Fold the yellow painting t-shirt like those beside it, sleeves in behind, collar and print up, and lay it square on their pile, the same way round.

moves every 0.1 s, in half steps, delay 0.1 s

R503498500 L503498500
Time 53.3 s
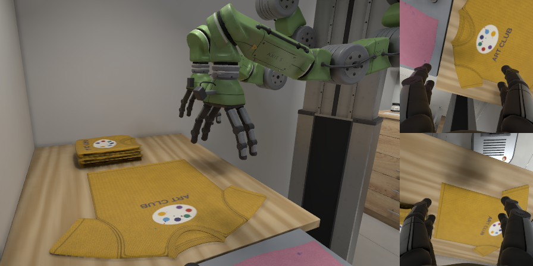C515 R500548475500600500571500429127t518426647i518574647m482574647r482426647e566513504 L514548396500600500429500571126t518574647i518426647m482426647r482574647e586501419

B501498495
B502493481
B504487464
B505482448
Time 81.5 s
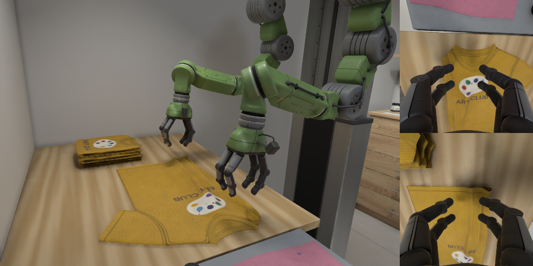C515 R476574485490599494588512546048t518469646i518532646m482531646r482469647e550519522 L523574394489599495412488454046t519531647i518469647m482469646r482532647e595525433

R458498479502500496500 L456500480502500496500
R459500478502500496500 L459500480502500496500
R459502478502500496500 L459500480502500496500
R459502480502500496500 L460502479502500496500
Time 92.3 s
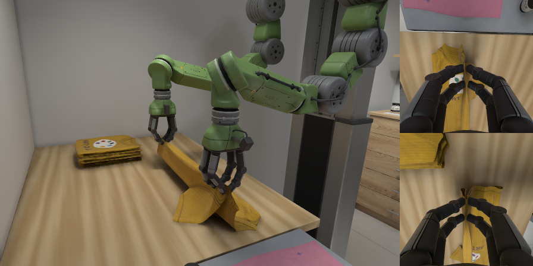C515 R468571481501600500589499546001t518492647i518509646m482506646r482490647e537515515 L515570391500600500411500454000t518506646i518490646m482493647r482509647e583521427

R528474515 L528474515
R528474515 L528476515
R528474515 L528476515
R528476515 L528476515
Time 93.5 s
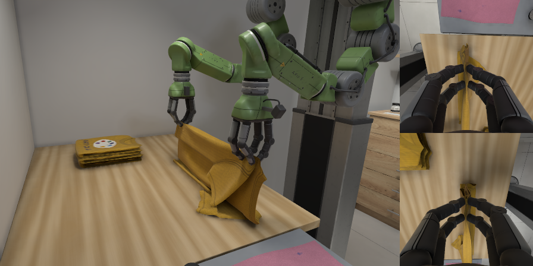C515 R485556490501600501589499546001t518492647i518509646m482506646r482490647e552511523 L532555399500600500411500454000t518506646i518490646m482493647r482509647e597517435

R521486512 L523484511
R520488510 L520486510
R517488510 L517490510
R516490508 L516490508
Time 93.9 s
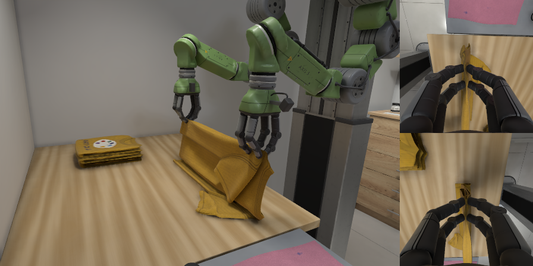C515 R489553492501600501589499546001t518492647i518509646m482506646r482490647e556509525 L536553402500600500411500454000t518506646i518490646m482493647r482509647e601515437

hold
hold
L503500500
Le505470504
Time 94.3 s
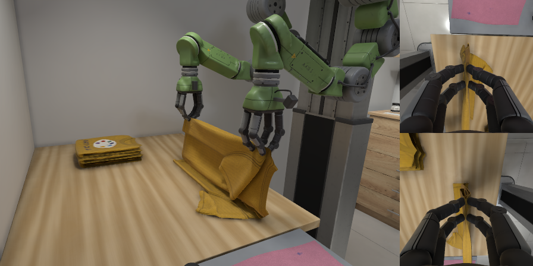C515 R491552493501600501589499546001t518492647i518509646m482506646r482490647e557509525 L538552402500600500411500454000t518506646i518490646m482493647r482509647e602514437

hold
hold
hold
hold
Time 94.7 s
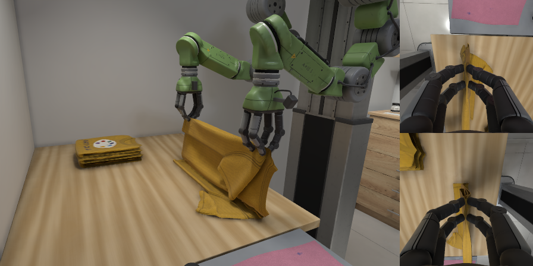C515 R490552493501600501589499546001t518492647i518509646m482506646r482490647e557509525 L538552402500600500411500454000t518506646i518490646m482493647r482509647e602514437

hold
hold
R503498500
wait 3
R496500498 L496500498
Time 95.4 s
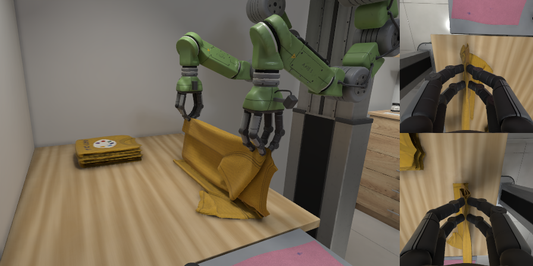C515 R491552493501600501589499546001t518492647i518509646m482506646r482490647e557509525 L538552402500600500411500454000t518506646i518490646m482493647r482509647e602514437

R489500495498500501500 L488500494
R484500492 L484500492
R484502492 L483500490e484492492
R483502490 L481502491e484492492
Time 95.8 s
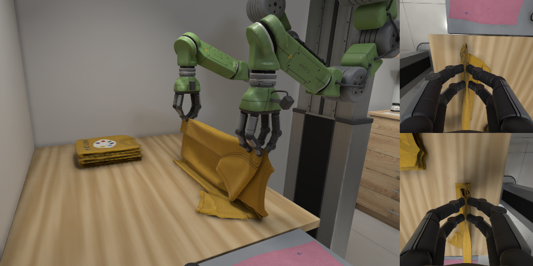C515 R487552491501600500589499546001t518492647i518509646m482506646r482490647e554509524 L535552401500600500411500454000t518506646i518490646m482493647r482509647e599514435

R483502490 L481504491e484494492
R483504493 L484506492e484498492
R481504491 L483506490e483498490
R481510491 L483510490e483500490
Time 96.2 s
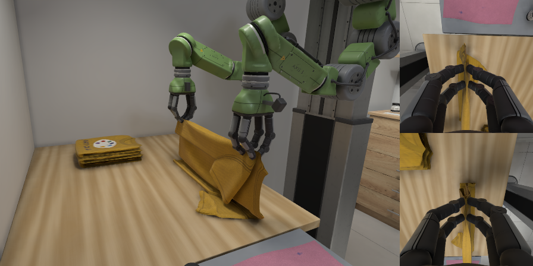C515 R483553489501600500589499546001t518492647i518509646m482506646r482490647e550510522 L530554398501600500411501454000t518506646i518490646m482493647r482509647e595513433

R483516490 L481514491500500500500
R483520490 L481520491
R481522491500500500500 L481524491500500500500
R481524491 L483524490502500499500
